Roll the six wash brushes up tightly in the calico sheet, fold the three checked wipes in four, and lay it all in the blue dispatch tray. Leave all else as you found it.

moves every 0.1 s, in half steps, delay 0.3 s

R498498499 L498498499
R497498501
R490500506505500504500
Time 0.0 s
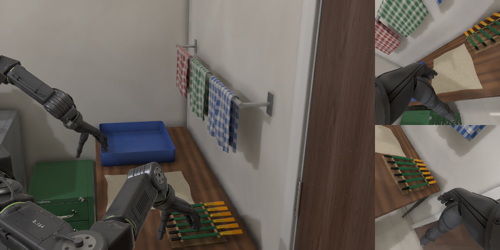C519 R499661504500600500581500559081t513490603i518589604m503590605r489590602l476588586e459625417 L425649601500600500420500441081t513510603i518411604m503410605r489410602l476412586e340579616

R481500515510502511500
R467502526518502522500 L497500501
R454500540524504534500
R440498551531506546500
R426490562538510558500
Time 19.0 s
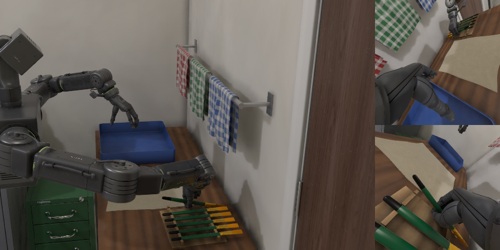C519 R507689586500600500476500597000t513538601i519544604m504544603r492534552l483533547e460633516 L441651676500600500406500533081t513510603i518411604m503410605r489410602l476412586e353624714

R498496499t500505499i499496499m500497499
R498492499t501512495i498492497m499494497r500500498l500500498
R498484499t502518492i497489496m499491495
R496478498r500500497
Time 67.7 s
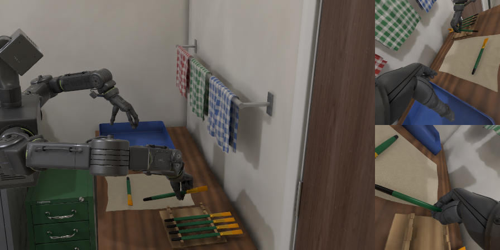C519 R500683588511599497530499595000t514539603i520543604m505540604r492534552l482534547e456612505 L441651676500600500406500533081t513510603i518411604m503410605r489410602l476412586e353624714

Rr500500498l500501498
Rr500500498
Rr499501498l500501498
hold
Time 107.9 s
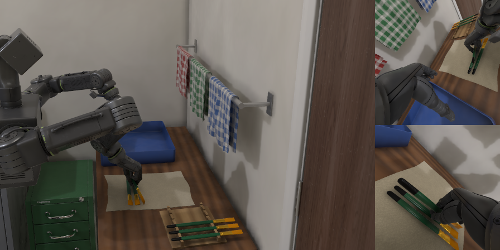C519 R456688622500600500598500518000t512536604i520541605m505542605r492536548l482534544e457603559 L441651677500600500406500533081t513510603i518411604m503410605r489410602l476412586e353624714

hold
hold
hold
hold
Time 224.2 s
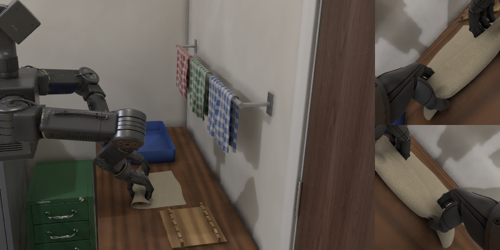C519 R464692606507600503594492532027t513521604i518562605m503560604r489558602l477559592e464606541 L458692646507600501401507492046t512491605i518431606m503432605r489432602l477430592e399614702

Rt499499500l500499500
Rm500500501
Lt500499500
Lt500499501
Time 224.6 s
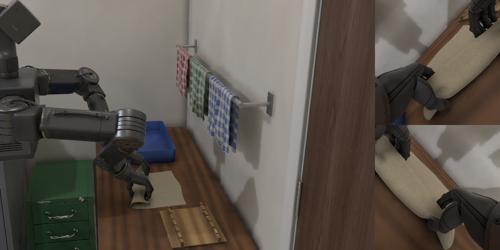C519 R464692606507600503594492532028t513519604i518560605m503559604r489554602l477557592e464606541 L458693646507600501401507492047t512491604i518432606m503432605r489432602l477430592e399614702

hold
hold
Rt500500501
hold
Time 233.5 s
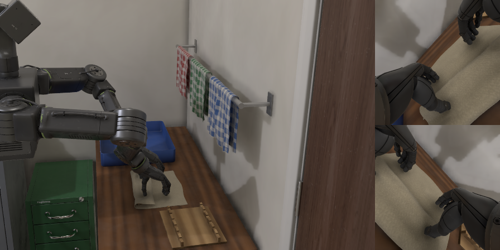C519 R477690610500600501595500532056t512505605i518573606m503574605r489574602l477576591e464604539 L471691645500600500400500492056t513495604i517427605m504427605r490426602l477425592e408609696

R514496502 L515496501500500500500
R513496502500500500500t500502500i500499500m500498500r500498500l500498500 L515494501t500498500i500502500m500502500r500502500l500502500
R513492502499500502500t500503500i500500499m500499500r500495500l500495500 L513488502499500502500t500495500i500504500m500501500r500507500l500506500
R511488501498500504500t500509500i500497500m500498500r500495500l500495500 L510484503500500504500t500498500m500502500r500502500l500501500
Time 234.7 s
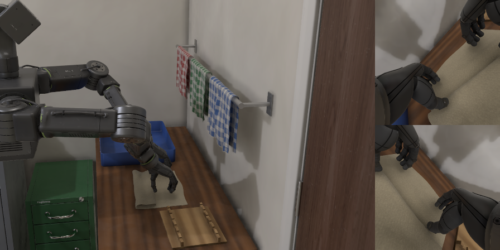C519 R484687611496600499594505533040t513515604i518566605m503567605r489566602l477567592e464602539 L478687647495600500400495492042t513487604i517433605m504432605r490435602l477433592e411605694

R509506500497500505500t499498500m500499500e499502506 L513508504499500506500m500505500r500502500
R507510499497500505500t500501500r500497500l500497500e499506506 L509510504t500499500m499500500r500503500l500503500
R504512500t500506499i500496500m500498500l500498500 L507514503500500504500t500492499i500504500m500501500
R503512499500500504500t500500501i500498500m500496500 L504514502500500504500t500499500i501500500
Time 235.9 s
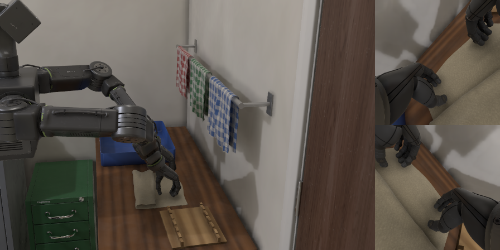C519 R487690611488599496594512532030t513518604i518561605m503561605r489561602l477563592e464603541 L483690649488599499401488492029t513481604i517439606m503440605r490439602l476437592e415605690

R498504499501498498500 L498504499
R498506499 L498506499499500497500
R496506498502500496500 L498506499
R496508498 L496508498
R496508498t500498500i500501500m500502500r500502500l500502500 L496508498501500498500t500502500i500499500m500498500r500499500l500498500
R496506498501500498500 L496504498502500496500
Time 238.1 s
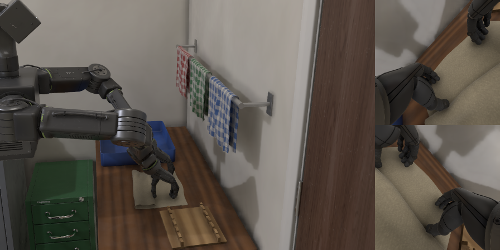C519 R484692611493600498594507532049t512509604i518570605m503570605r489571602l477573592e464605540 L480692648493600499401493491049t512491604i518430605m503429605r490429602l477427592e413608692

R492500498l500503499 L493498497
Rt500495500i500503500m500503500r500503500l500503499 L492498498t500504500i500497500m500497500r500497500l500497499
R492498498 Lm500497500
R495498497 Lt500502500m500497500
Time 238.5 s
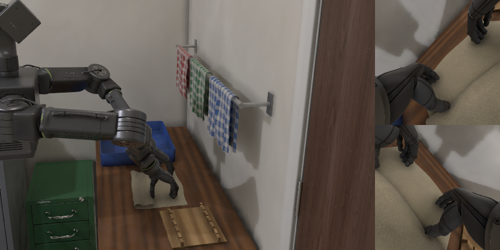C519 R484692610494600498594507532055t512506604i518573605m503574605r489574602l477575592e464605540 L479692648494600499401494491056t512495604i518427605m503426605r490426602l477424592e412608692

Rt501498500 L496498498
hold
hold
Lm500501500
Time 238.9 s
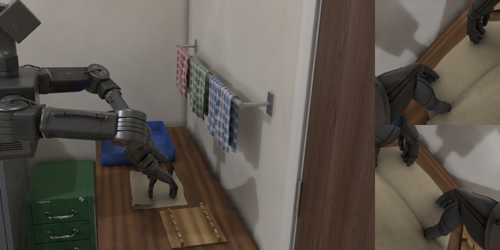C519 R483692610494600498594506532062t512502605i518576605m503576605r489577602l477578591e464605540 L479692648494600499401494491062t513498605i518424605m503423605r489423602l477422591e412608693

hold
R498500499501500498500 L498500499501500498500
L498502499500500496500
R496502498502500496500t500501500
R496502498502500496500 L497502501500500496500
R499502497502500496500 L497502501500500496500
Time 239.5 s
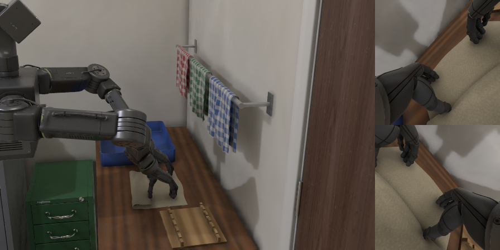C519 R483692610495600498594506532063t513501605i518576605m503576605r489577602l477578591e464605540 L478692648494600500401494491062t512498605i518424605m503423605r489423602l477422591e412608693

R499502497502500496500t499500500 L496504500500500496500
Rt499498500i500502500m500502500r500502500l500502499 L496504498500500496500t500502500i500498500m500499501r500498500l500499499
R496502498
R495502497501500498500t499496500i500503500m500504501r500503500l500503499 L494502499t500504500i500497500m500497501r500497500l500497499
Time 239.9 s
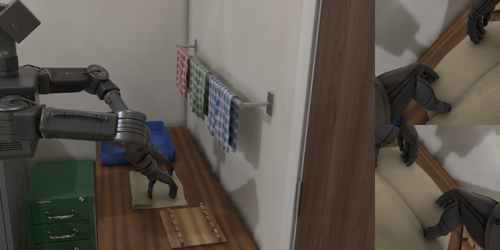C519 R483693610496600499595504532062t513502605i518576605m503577605r489577602l477578591e464606539 L478693648497600499400497491062t513498605i518424605m503423605r489423602l477422591e411609693

R493502497 L492504498t500504500m500496500
Rt499495499i500503500m500504500r500503500l499504498 L492504498t500506500i500497500m500494500r500498500l500496498
R493502497t499495499i500502500m500504500l500502499 L492504498t500505499
Rt499494499i500503500m500506500r500503500l500503499 L494502499t500505499i500497500m500494500r500497500l500497499
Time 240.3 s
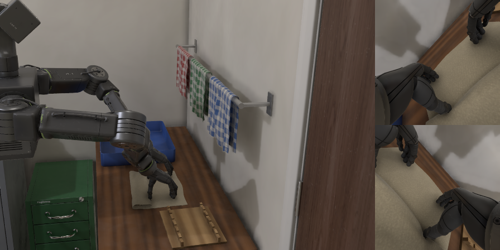C519 R482693610498600499595502532066t513500605i518579605m503578605r489579603l477579590e464606539 L478693648499600499400499491065t513500605i518421605m504422606r489420602l477421590e410610694

R495502497 L494502499
Rt500496500i500501500 Lm500495500
Rt500498500
Lt499499500
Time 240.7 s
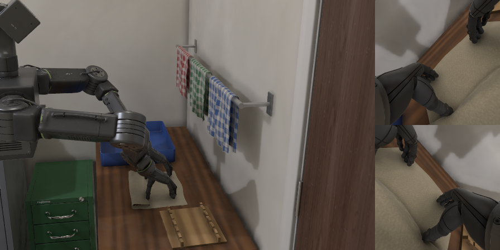C519 R482693610498600499595502533075t512495604i518582605m503582605r489583603l477582589e464606539 L477693648499600499400499491075t513505604i518418605m504418605r489418602l477420590e410610694

Rt500501500i500499500m500502500r500499500 Lt499498500
Rt500508502i500496501m500499500r500494500l500495502
Rt500514502i500494501m500497500 Lm499499500
Rt500513502i500494501m500496500
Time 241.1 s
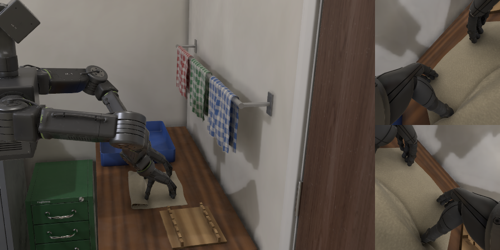C519 R481693609498600500595502533078t512493604i518583605m503583605r489583603l477583588e464606539 L477693648499600499400499491077t513506604i518417605m504416605r489417602l477418589e409610694

Lm499500500
R496500498t500502500
Rt500498499i500499499m500499500r500499500l500499501 Lm500500501
Rt500496499i500501499
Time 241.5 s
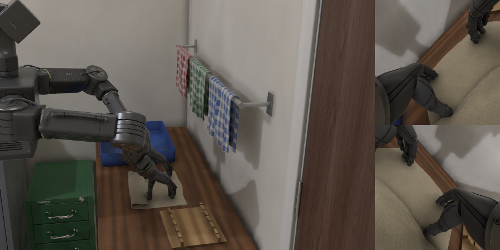C519 R481693610498600500595502533061t512506606i518578606m503581605r489577603l477579590e464606539 L477693648499600499400499491075t512504604i518417605m503416605r489417602l477418589e409610694

Rt500495499r500498500l500498501 Lm500501501
Rt500497499i500501500m500499500 Lt500501501i500499500m500499501r500499500l500498499
Rt500497499i500501500m500500501r500501500l500501500 L496502498
R496502498t500495499i500504500m500502500r500506500l500505498e500496504 L494504499502500501500t500502500i500498500m500498500r500498500l500497499e506494496
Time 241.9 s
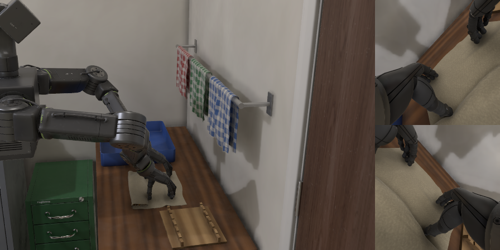C519 R481693609498600500595502533062t512504606i518577605m503580605r489577603l477578591e464606539 L477693648499600499400499491075t512504604i518417605m503416605r489417602l477418589e409610694

R495502497t500492499i500507500m500505500r500510500l500507497 L494504499e503496499
R495502497t500495500i500503500m500503500r500505499l500505498 L494504499t500502500i500498500m499497500r500497500l500498499e503496499
R495502497500500500500t500494499i500504499m500506500r500506499l500505497 L495504497500502500500m499497500
R495502497t500497500r500503500l500503499 L494504499t500503499i500498499m499496500r500497500l500498499
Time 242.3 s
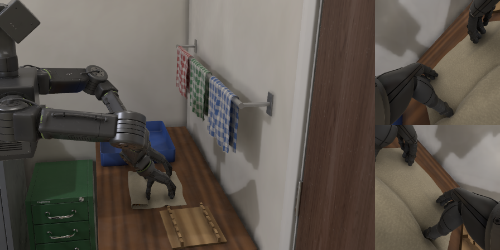C519 R481693609498600500595502533069t512499605i518581606m503581605r489580603l477580590e464606539 L477693648499600500400499491078t512506605i518415605m504415605r489415602l477416588e409610694

Rt500496499i500504499m500508500r500504500l500504498 L494504499
R495502497500502500500t500498500i500501500m500505501r500501500l500502499 L494504499t500503499i500497499m500495500r500498500l500498499
Rt501496499i500503499m500507500r500503500l500503499 Lt500503499
R496504498 L496504500r500499500
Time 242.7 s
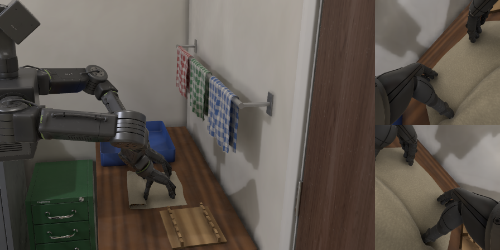C519 R480693609499600500595501533081t512493604i518586605m503586605r489587602l477585588e464606539 L476693648500600500400500492081t512508604i518414605m503412605r489412602l477414587e409610695

L496504498t500502499
R498502499t500498499
Rm499501500
L498504499
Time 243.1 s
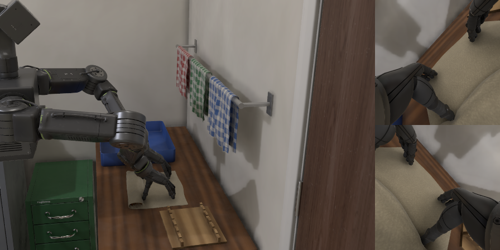C519 R480693609499600500595501532081t513490603i518589604m504592605r489590602l477586587e464606539 L475693648500600500400500492081t512510603i518411604m503409605r489410602l477412586e409610695

Rm499500501 Lt501501500m501499500
Rm500499501 Lm501500500
hold
Rm500498501
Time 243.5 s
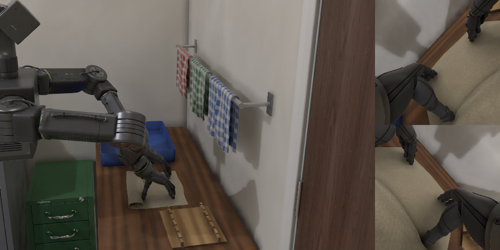C519 R479693609499600500595501532081t513489603i518590604m503592605r489590602l477586587e464606539 L475693648500600500400500492081t512511603i518411604m503409605r489410602l477412586e409610695

Lm500501501
Rm499497501 Lt500499500
hold
Rt500500501 Lt500499500
Rm500496500
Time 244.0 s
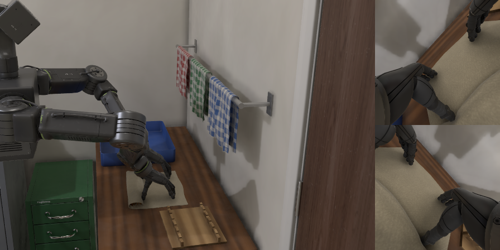C519 R479693609500600500595501532081t513489603i518590604m503592605r489590602l477587586e464606539 L475693648500600500400500492081t513511603i518411604m503409605r489410602l477412586e409610695

Lm501502500
Lt500501500
Rm500496501 Lm501502501
hold
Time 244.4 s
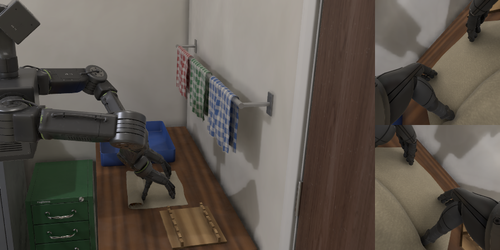C519 R480693609500600500595501532081t513489603i518590604m503591605r489590602l477587586e464606539 L475693648500600500400500492081t513510603i518411604m503409605r489410602l477412586e409610695

hold
Lm500503501
Rm499495501
hold
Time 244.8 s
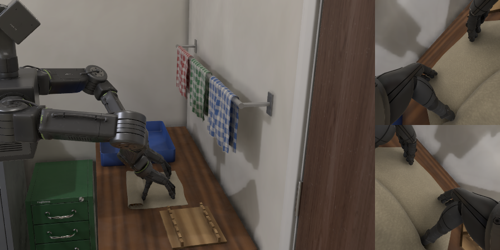C519 R480693609499600500595501532081t513489603i518590604m503591605r489590602l477587586e464606539 L475693648500600500400500492081t513511603i518411604m503409605r489410602l477412586e409610695

hold
hold
hold
Rm500496501 Lm501503501
Lm501504501
Rm500495502
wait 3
Rm501496501
hold
hold
Lm500505501
hold
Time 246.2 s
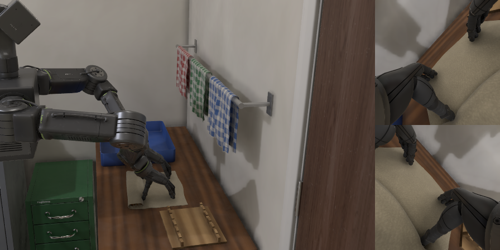C519 R480693609500600500595500532081t513489603i518590604m503590606r489590602l477587586e464606539 L475693648500600500400500492081t513511603i518411604m504410605r489410602l477412586e409610695

hold
hold
Rm500496500
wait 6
Rm500497501
hold
hold
hold
hold
hold
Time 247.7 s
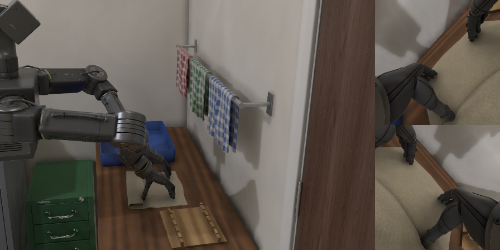C519 R480693609499600500595501532081t513489603i518590604m503589605r489590602l477587586e464606539 L475693648500600500400500492081t513511603i518411604m503410605r489410602l477412586e409610695

Rm500497502
hold
Lm501505501
hold
R498504499
hold
Rm500498500
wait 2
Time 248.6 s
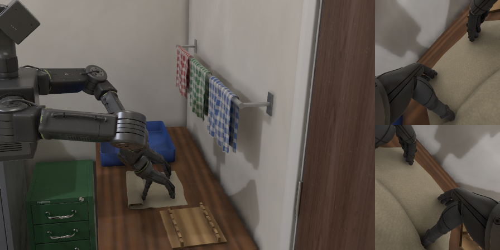C519 R480693609500600500595500532081t513489603i518590604m503589606r489590602l477587586e464606539 L475693648500600500400500492081t513511603i518411604m504411605r489410602l477412586e409610695

Lm500505502
hold
R498502499503498499500 L496502498500500500500
R498500499504498497500 L496502498501500498500m500504501
R498498499503498493500 L494500499500500496500
R496496498503500493500t500501501i500499501m500497501r500499500 L494498499501498494500t500498501i500502501m500506501r500502500l500501501
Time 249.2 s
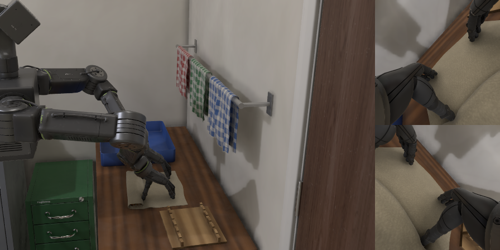C519 R480693609500600500595500532081t513489603i518590604m503590605r489590602l477587586e464606539 L475693648501600500400501492081t513511603i518411604m504411606r489410602l477412586e409610695

R496496498503500493500m500498500 L494498499m500505500
R496496498502500496500i500498501m500500499l499500500 L493498497t500496501i500501500m500502499r500501500
R496498498t500501500r500499500 L493500497i500501501r500502500l500502501
R496498498t500502501l500499500 L492500498t500496501i500502501r500500499l499500500
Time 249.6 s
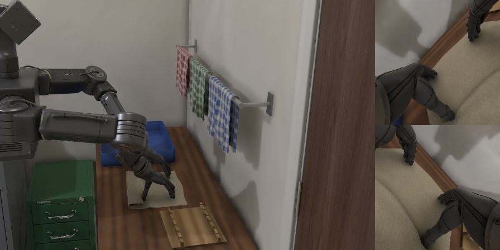C519 R480693609503600501595497533081t513489603i518590604m503587606r489590602l477587586e464607538 L475693648503600501400503492081t513510603i518411604m504414606r489411602l477412586e408611696

R496500498i500499500r500498500 L492500498t500496501i500503501r500505500l500503502
R495500497m500499500r500499500 L492500498t500491502i500505501m500502500r500507500l500505503
Rt500503501i500498501m500498501r500495500l500499501 L492500498t500496500i500501500m500503500r500503500l501500500
R495498497t500501500m500498500r500499500l499502499 L492500498t500497500i500503500m500504500r500503500l500502501
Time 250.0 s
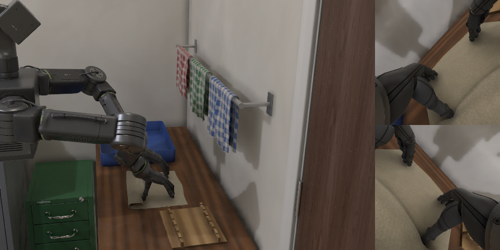C519 R479693609504600502594495532081t513491604i518588605m503587605r489589602l476585587e464607538 L474693648504600501400504491080t512507604i518413605m504416605r489413602l477414587e407611696

Rt500501500r500499500 L494502499t501497500i500503500m500504500r500503500l500503501
R496498498t500501500l500501500 L492500498t500497500m500504500r500504500
Rt500504501i500499500m500499500r500495500l500497502 L492500498t500496500i500503500m500503500r500503500l500502501
R496500498t500501500r500499500l500499500 L492500498m500502500r500502500l500502501
